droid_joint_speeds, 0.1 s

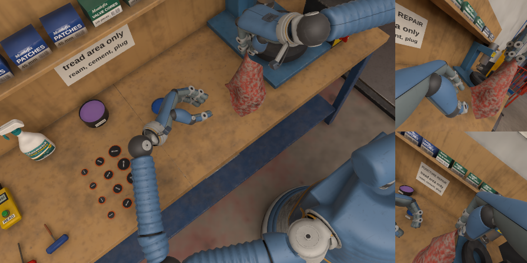R joints 149 15 79 91 98 79 -107, 602 56 1259, 25 0 -97, 97 5 25, 0, tips 22 66 197, 37 80 200, 7 80 198, -22 81 194. L joints 80 69 117 100 -45 -56 20, 620 243 1056, -29 -81 -51, -93 37 -7, 45, tips 26 -40 198, 37 -110 200, 7 -110 199, -22 -111 194. Torso joints 62. Camera 55 566 2170, 40 -19 -90, -60 -80 -9

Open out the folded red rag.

[-0.16, 0.21, 0.14, 0.07, 0.03, -0.26, -0.47, 1.00, 0.000, 0.000, 0.000, 0.000, 0.000, 0.000, 0.000, 0.000, 0.000, 0.000, 0.000, 0.000, 0.05, -0.53, -0.03, -0.65, 0.24, -0.58, -0.39, 0.71, 0.000, 0.000, 0.000, 0.000, 0.000, 0.000, 0.000, 0.000, 0.000, 0.000, 0.000, 0.000, 0.000]
